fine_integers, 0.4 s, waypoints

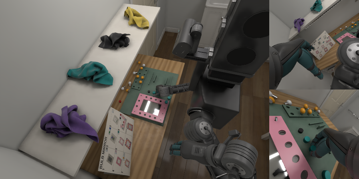R 339 -170 31, 0 0 -100, 50 -87 0, 20, tips 14 28 125, 24 62 126, 7 64 125, -10 40 66. L 72 374 574, 0 0 -100, -100 0 0, 96, tips 15 12 123, 21 -106 124, 4 -106 125, -13 -107 122. Base. Camera 159 537 1250, 28 -47 -84, -93 -36 -11
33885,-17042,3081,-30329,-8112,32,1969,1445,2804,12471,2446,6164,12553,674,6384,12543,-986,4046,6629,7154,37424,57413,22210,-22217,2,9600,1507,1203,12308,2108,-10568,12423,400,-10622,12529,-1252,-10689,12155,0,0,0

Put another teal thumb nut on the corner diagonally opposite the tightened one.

33975,-16847,4673,-30337,-8399,67,262,1657,4595,11953,2301,5548,12337,549,5840,12301,-986,4051,6207,7154,37426,57416,22210,-22217,2,9600,1507,1201,12308,2108,-10566,12423,400,-10619,12530,-1252,-10689,12155,0,3,0
